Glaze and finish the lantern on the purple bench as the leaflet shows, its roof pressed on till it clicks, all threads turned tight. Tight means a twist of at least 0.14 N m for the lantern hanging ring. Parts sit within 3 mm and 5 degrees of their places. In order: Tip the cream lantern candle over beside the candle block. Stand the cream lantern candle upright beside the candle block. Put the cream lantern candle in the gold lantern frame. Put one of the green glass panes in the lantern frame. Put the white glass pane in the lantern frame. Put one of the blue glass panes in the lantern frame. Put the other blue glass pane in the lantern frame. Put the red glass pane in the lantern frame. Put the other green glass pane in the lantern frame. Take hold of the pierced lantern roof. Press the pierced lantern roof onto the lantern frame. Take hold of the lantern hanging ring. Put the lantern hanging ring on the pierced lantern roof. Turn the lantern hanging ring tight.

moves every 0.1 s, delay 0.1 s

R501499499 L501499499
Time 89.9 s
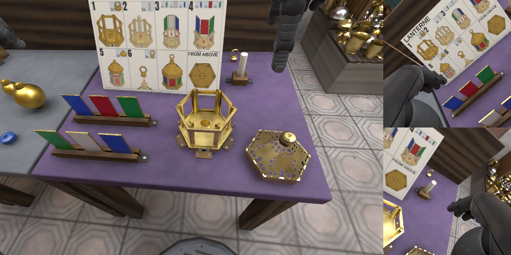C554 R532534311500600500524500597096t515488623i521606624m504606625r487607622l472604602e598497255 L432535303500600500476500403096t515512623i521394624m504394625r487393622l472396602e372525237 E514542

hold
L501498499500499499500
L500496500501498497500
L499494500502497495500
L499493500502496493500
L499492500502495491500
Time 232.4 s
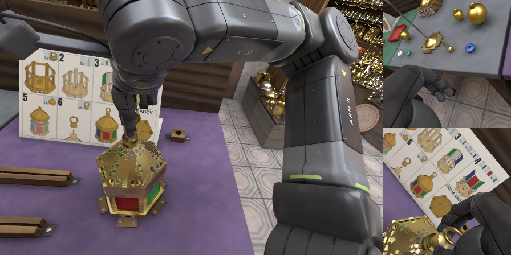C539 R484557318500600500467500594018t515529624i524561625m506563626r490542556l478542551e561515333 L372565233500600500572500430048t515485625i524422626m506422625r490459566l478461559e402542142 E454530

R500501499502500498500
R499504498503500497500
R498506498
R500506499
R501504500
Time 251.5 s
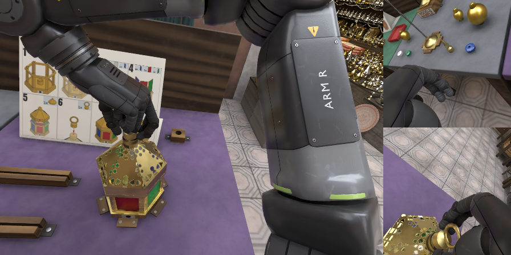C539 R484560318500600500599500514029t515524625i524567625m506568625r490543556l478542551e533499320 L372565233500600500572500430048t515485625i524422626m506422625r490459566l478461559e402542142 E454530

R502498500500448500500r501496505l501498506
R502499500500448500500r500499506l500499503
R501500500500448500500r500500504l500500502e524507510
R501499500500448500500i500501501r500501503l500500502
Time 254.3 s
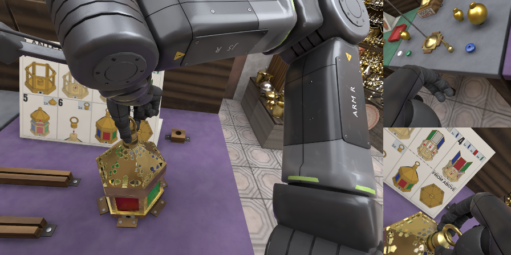C539 R484561318500600500505500600019t514530624i525563626m506564624r490540558l479540553e555507329 L371565233500600500572500430048t515485625i524422626m506422625r490459566l478461559e402542143 E454530

R502499500500558499500
R502498500500557500500r499501499l500501499e466489486
R502499500500558500500
R502498500500558500500e478496491
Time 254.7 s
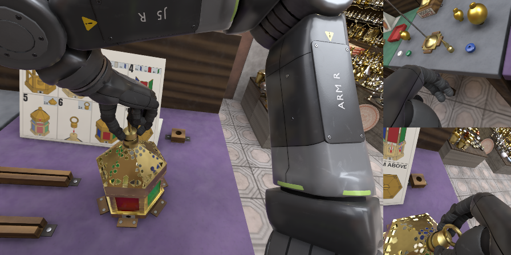C539 R484561318500600500582500558018t515530624i525563626m506564624r490542556l478541551e537500322 L372565233500600500572500430048t515485625i524422626m506422625r490459566l478461559e402542142 E454530

R502499500500557500500m500495499r500502499
R502498500500556500500e491499496
R502498500500549500500
R502498500500539500500
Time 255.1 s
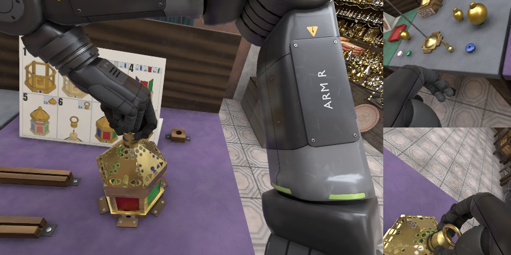C539 R484560318500600500600500494019t515530624i525562626m506563625r490543555l478542551e533500320 L372565233500600500572500430048t515485625i524422626m506422625r490459566l478461559e402542142 E454530

R502499499500523501500
hold
hold
R502498500500499500500
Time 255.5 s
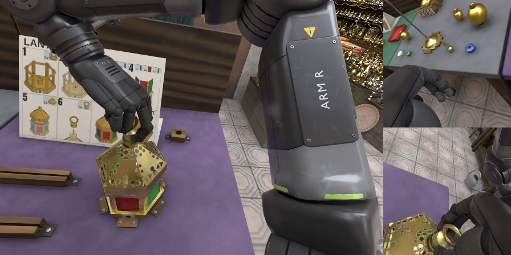C539 R484560317500600500594500466018t515529624i525562626m506563625r490543555l478542550e534500320 L372565233500600500572500430048t515485625i524422626m506422625r490459566l478461559e402542142 E454530

hold
hold
R502499499500500501500t502508498i499496499m500498499
R502499499500501501500t500499500i500499500m500499500
Ri500501500m500501500
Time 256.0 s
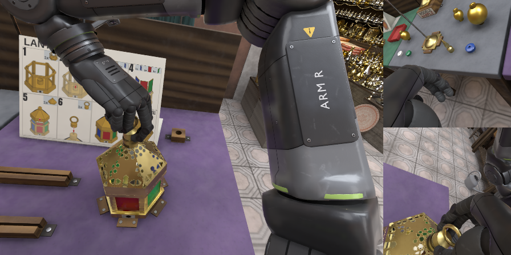C539 R484560318500600500594500466019t515529624i525562626m506563625r490543555l478542550e534500321 L372565233500600500572500430048t515485625i524422626m506422625r490459566l478461559e402542142 E454530

R502499500500498500500t500499500i500502500m500502500
R501499500500491500500t500499500i500503500m500503500
R501499500500482500500t500498500i500503500m500503500e496498497
R502499500500468500500t500496500i500505500m500504500r500498504l500499503
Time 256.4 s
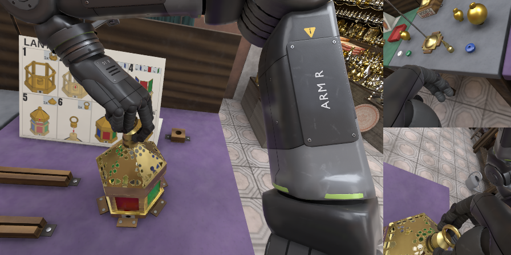C539 R484560318500600500595500470024t515527625i525565626m506565625r490543555l478542550e533500321 L372565233500600500572500430048t515485625i524422626m506422625r490459566l478461559e402542142 E454530

R502499500500456500500t500498500i499504500
R501499500500449500500r500498507l501498506e505499501
R501499500500448500500r500500504l501499503
R501499500501448500500r500500504l500500502
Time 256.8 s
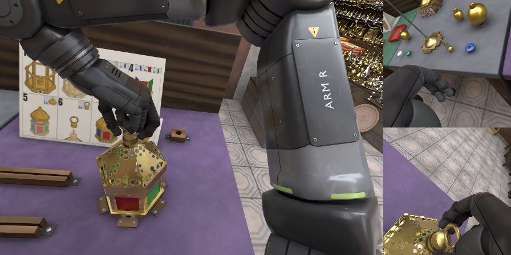C539 R484560318500600500597500524030t515524625i524569626m506569625r490541560l478540554e534500321 L372565233500600500572500430048t515485625i524422626m506422625r490459566l478461559e402542142 E454530

R502500500500448500500r500500502l500500502e521503507
R502500500500448500500r500500502
R501499500500448500500r500500502
R501499499500448500500l500500502e535514514
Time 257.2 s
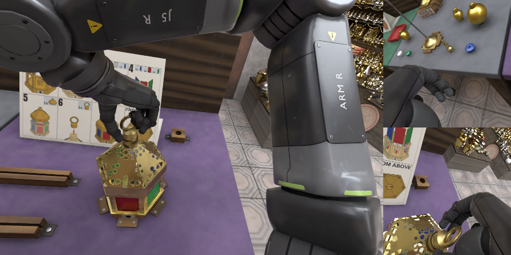C539 R484561318500600500557500582030t515524625i524570626m506569625r490541564l478540557e542501324 L372565233500600500572500430048t515485625i524422626m506422625r490459566l478461559e402542143 E454530

R501499500500448500500r500499501
R502499500500448500500r500499501e544523515
R502499500500448500500l501500501
R502499499500448500500
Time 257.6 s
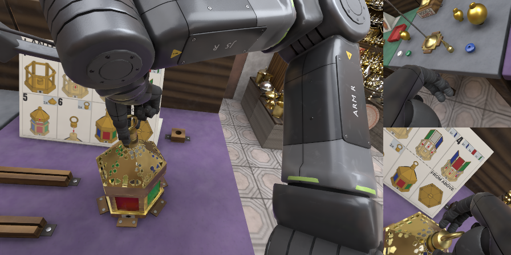C539 R484561318500600500479500598030t515524625i524570626m506569625r490540566l478539559e561511331 L372565233500600500572500430048t515485625i524422626m506422625r490459566l478461559e402542142 E454530

R502500500500448500500e544540512
R501500500499447500500
R502499500499450501500t500504500i500496500m500498501
R502499500499457501500t500506500i500493500m500496501
